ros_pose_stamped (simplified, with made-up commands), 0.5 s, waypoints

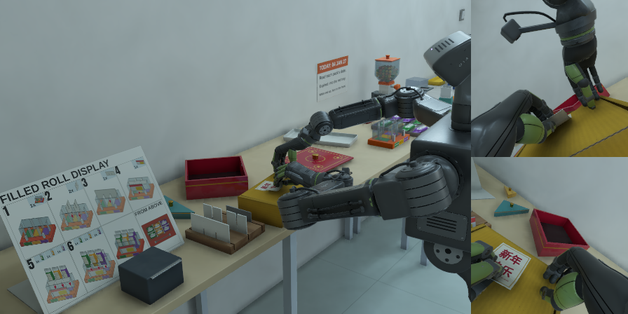R 633 -167 90, 7 20 -98, 99 13 9, 12, tips 15 33 124, 21 61 126, 4 60 125, -12 61 122, -28 63 109. L 578 -82 98, 77 -3 -63, -63 -7 -77, 0, tips 16 -48 123, 21 -58 124, 3 -58 123, -12 -50 119, -27 -58 110. Base. Camera -253 1196 740, 59 -74 -34, -79 -61 -5
right_pose: {position: {x: 0.6327, y: -0.1668, z: 0.0901}, orientation: {x: -0.651, y: -0.752, z: -0.097, w: 0.039}}
right_gripper: {position: 0.0121}
right_thumb: {thumb_x: 0.0148, thumb_y: 0.0331, thumb_z: 0.1240}
right_index: {index_x: 0.0208, index_y: 0.0606, index_z: 0.1257}
right_middle: {middle_x: 0.0042, middle_y: 0.0599, middle_z: 0.1248}
right_ring: {ring_x: -0.0123, ring_y: 0.0612, ring_z: 0.1216}
right_little: {little_x: -0.0279, little_y: 0.0628, little_z: 0.1094}
left_pose: {position: {x: 0.5782, y: -0.0818, z: 0.0978}, orientation: {x: -0.655, y: 0.623, z: -0.322, w: 0.282}}
left_gripper: {position: 0.0000}
left_thumb: {thumb_x: 0.0157, thumb_y: -0.0483, thumb_z: 0.1226}
left_index: {index_x: 0.0214, index_y: -0.0580, index_z: 0.1245}
left_middle: {middle_x: 0.0035, middle_y: -0.0581, middle_z: 0.1228}
left_ring: {ring_x: -0.0116, ring_y: -0.0499, ring_z: 0.1188}
left_little: {little_x: -0.0272, little_y: -0.0577, little_z: 0.1096}
base: {forward: 0.0000, left: 0.0000, turn_left: 0.000}

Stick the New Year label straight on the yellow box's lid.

right_pose: {position: {x: 0.6317, y: -0.1670, z: 0.0859}, orientation: {x: -0.651, y: -0.752, z: -0.095, w: 0.040}}
right_gripper: {position: 0.0123}
right_thumb: {thumb_x: 0.0150, thumb_y: 0.0338, thumb_z: 0.1243}
right_middle: {middle_x: 0.0042, middle_y: 0.0608, middle_z: 0.1258}
right_ring: {ring_x: -0.0123, ring_y: 0.0611, ring_z: 0.1216}
right_little: {little_x: -0.0279, little_y: 0.0628, little_z: 0.1095}
left_pose: {position: {x: 0.5825, y: -0.0836, z: 0.1293}, orientation: {x: -0.639, y: 0.609, z: -0.350, w: 0.313}}
left_thumb: {thumb_x: 0.0176, thumb_y: -0.0667, thumb_z: 0.1136}
left_index: {index_x: 0.0198, index_y: -0.0407, index_z: 0.1168}
left_middle: {middle_x: 0.0047, middle_y: -0.0508, middle_z: 0.1191}
left_ring: {ring_x: -0.0116, ring_y: -0.0533, ring_z: 0.1200}
